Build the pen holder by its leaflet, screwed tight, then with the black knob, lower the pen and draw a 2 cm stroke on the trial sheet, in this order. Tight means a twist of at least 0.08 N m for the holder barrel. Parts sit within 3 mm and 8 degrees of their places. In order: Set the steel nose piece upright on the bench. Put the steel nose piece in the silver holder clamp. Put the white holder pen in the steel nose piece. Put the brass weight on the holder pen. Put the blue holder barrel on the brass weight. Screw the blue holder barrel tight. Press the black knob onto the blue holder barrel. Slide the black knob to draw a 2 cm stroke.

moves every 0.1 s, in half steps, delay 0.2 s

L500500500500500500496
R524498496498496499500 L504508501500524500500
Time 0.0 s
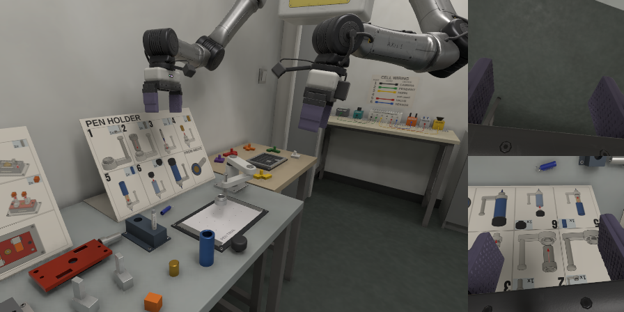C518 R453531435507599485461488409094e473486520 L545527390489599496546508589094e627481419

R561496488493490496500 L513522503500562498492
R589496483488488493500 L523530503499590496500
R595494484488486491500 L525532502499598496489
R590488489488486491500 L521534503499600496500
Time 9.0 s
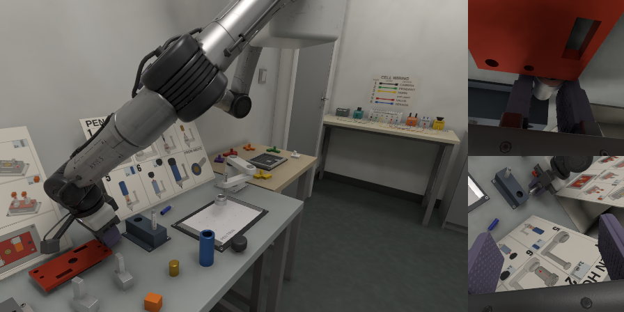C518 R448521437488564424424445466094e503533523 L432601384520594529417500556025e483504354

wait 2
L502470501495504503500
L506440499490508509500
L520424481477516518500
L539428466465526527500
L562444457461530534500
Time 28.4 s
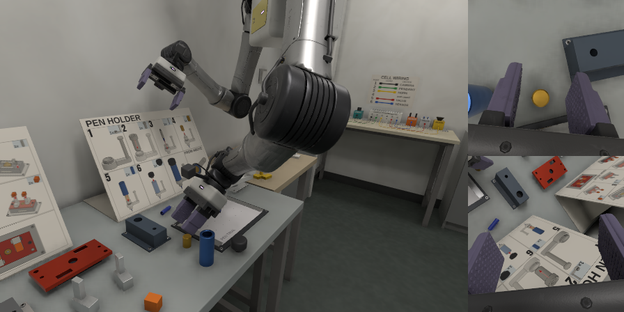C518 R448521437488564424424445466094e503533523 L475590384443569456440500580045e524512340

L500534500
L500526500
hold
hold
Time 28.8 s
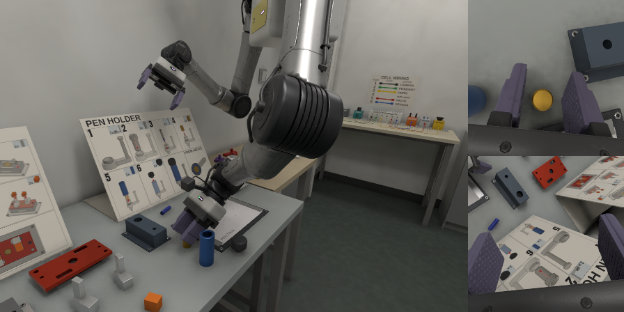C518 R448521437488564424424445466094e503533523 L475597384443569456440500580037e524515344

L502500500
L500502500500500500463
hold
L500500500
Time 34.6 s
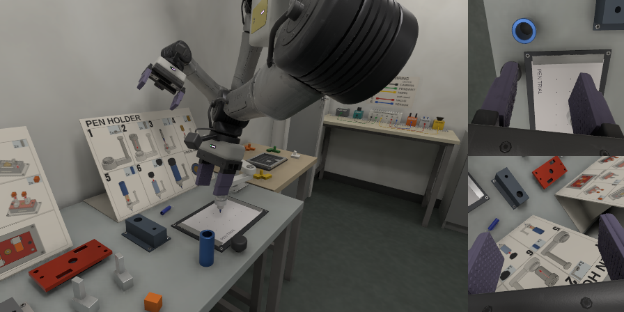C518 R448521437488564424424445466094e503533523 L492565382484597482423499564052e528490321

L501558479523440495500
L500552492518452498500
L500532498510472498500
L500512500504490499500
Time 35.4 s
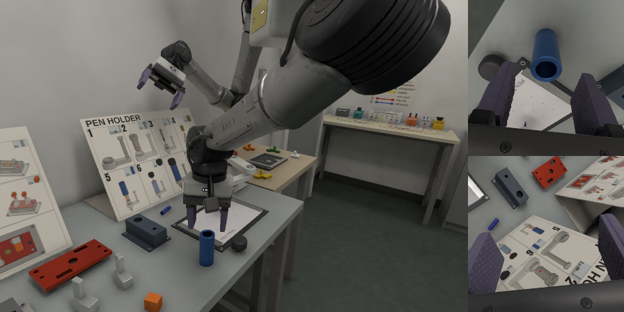C518 R448521437488564424424445466094e503533523 L492581373500600500400500504056e532488319

L500542502
L500538500
L500538500
L500534500
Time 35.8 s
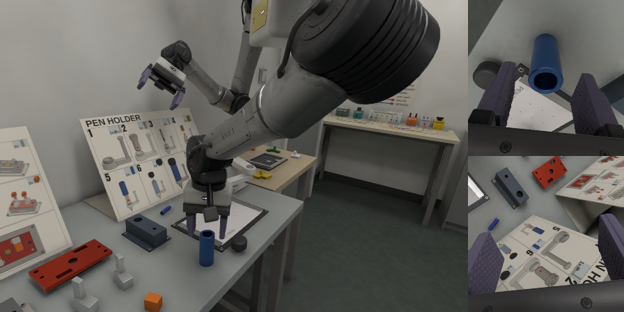C518 R448521437488564424424445466094e503533523 L492586373500600500400500504052e532491321

L500522502
hold
hold
L500500500500500500460
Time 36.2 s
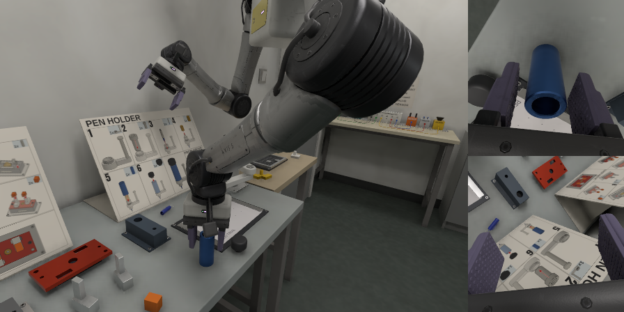C518 R448521437488564424424445466094e503533523 L491593373500600500400500504050e531495324

L500500500500500500460
L500500500500500500460
hold
L500500500500500500460
L500500500500500500465
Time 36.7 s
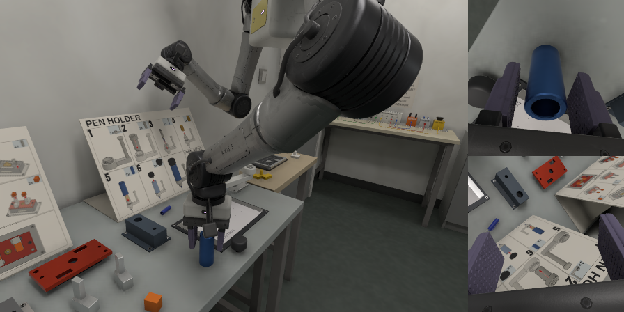C518 R448521437488564424424445466094e503533523 L491593373500600500400500505044e531495324

hold
hold
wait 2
L500468500500482500500
L500434502500458500500
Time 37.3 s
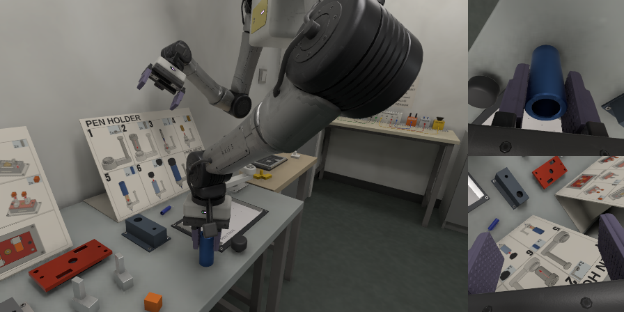C518 R448521437488564424424445466094e503533523 L491593373500600500400500505033e531495324

L502408508500432500500e516460474
L503398520500414500500
L503398538500406500500
L505408556500404500500
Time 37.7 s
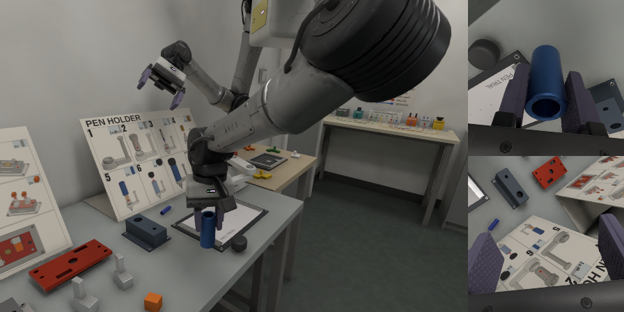C518 R448521437488564424424445466094e503533523 L492581374500600500403500477033e534490320

L506430579500402500500
L508450595500402500500
L509474607502402500500
L510490611502402500500
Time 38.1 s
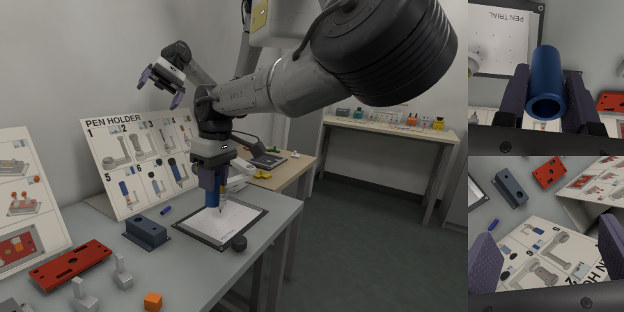C518 R448521437488564424424445466094e503533523 L493561387500600500447499415033e537491321

L511500610500404500500
L510504604500408500500
L507512583500426500500
L505520556500446500500
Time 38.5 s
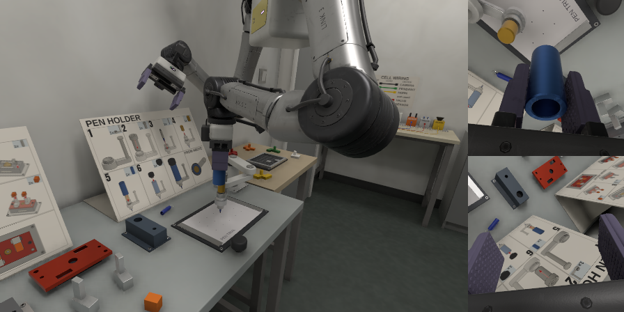C518 R448521437488564424424445466094e503533523 L495559410500600500514500401033e540512339

L502522526500472500500e512518534
L502518508
L500520498
L501526498
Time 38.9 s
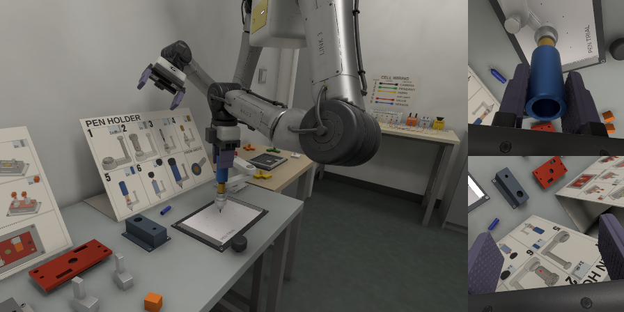C518 R448521437488564424424445466094e503533523 L496563420500600500546500411033e546523356

L502532500500500500500
L500532500
L498520500
hold
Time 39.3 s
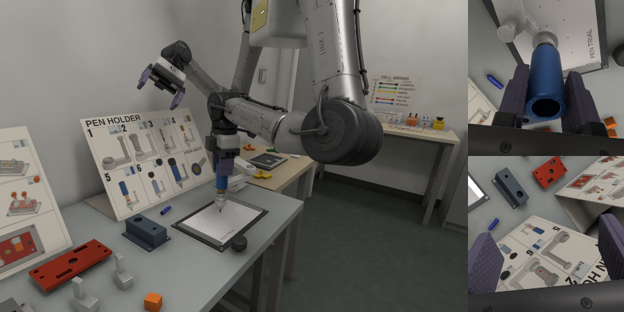C518 R448521437488564424424445466094e503533523 L496569420500600500546500411033e546522355

L500500500
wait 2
L500508500
L500518500
L500526502
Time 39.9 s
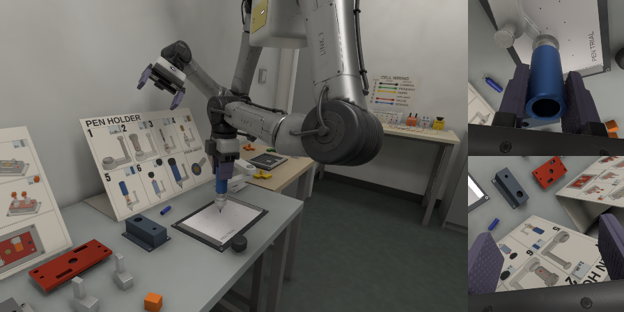C518 R448521437488564424424445466094e503533523 L496571420500600500546500411033e547523356

L500528502
L500520500
hold
hold
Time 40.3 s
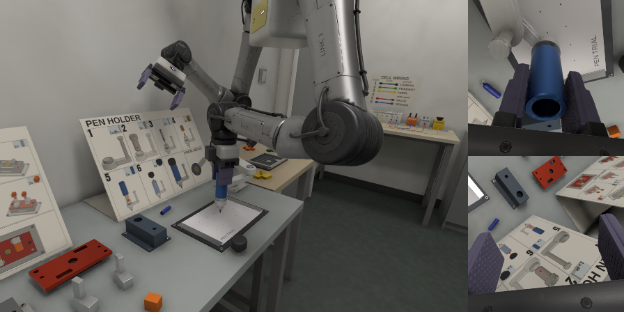C518 R448521437488564424424445466094e503533523 L496576420500600500546500411033e547523357

hold
L500500500500546500500
L500500500500592500500
L500500500500614500500e427478453
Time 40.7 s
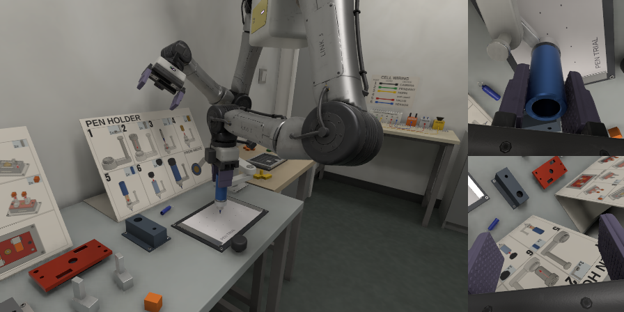C518 R448521437488564424424445466094e503533523 L496576420500600500543500410033e547523357

L500502500500616500500
L500502500500616500500
L500502500500614500500
L500500500500614500500
